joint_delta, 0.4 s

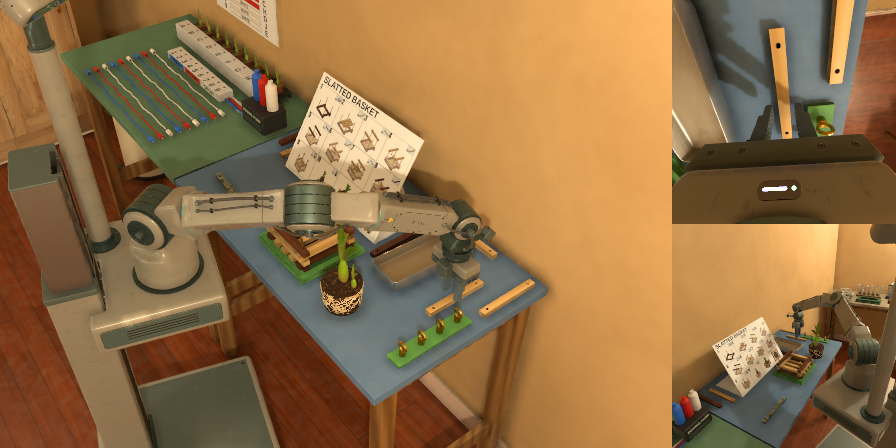R joints 42 68 45 63 -46 66 -14, 679 -238 39, 0 0 -100, 27 -96 0, 30. Torso joints 512. Base. Camera 54 -1263 1298, 24 71 -66, 94 -33 -2

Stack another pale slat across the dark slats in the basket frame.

R497517490502493479503500 B500500500
